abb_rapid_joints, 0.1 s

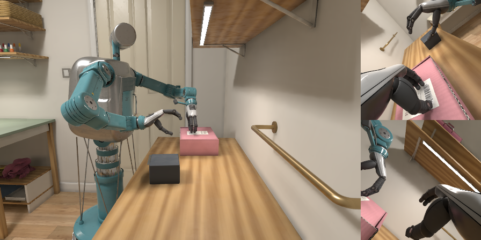R joints 34 69 -84 138 -70 -77 109, 429 -236 167, 86 5 -50, 50 3 87, 70, tips 15 5 124, 21 89 125, 4 89 125. L joints 77 18 -78 88 74 -57 -9, 503 -44 103, 0 0 -100, -26 96 0, 40, tips 15 -19 124, 21 -74 125, 4 -75 126. Torso joints 260. Base. Camera 518 -1210 378, -6 98 -19, 100 6 0
T_ROB_R: MoveAbsJ [33.9,69.4,-83.7,138.4,-69.8,-76.9,109.3], vmax, fine, tool0;
T_ROB_R: g_MoveTo 69.6;
T_ROB_R: Set_thumb [15.3,4.6,124.3];
T_ROB_R: Set_index [20.8,89.2,125.2];
T_ROB_R: Set_middle [4.0,89.3,125.0];
T_ROB_L: MoveAbsJ [76.8,17.6,-77.6,87.5,73.5,-57.5,-9.4], vmax, fine, tool0;
T_ROB_L: g_MoveTo 40.5;
T_ROB_L: Set_thumb [15.2,-19.0,124.1];
T_ROB_L: Set_index [20.9,-74.2,125.3];
T_ROB_L: Set_middle [3.6,-74.7,125.6];
Set_torso [260.4];
Set_base [0.0,0.0,0.0];

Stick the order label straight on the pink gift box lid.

T_ROB_R: g_MoveTo 69.8;
T_ROB_R: Set_thumb [15.4,4.6,124.3];
T_ROB_R: Set_index [20.8,89.5,125.2];
T_ROB_R: Set_middle [4.1,89.5,125.1];
T_ROB_L: MoveAbsJ [76.1,17.6,-77.9,87.4,73.0,-56.8,-9.5], vmax, fine, tool0;
T_ROB_L: g_MoveTo 40.8;
T_ROB_L: Set_thumb [15.3,-19.1,124.1];
T_ROB_L: Set_index [20.9,-73.9,125.3];
T_ROB_L: Set_middle [3.6,-74.9,125.7];
Set_base [-0.1,-0.2,0.0];
